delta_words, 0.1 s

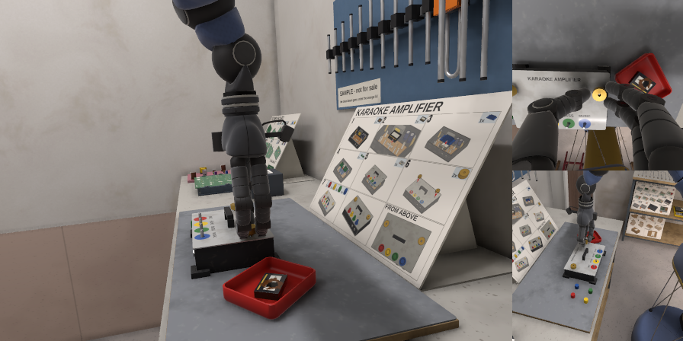R -23 166 513, 0 100 0, 17 0 -99, 24, tips 0 -24 176, 15 23 178, -15 22 178. Base. Camera 252, -1 16 99, 100 7 0

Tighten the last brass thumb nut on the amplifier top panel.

R left 2 up 1 near 1 ccw 23 close 1t500500500i500500500m500500500 B500500500
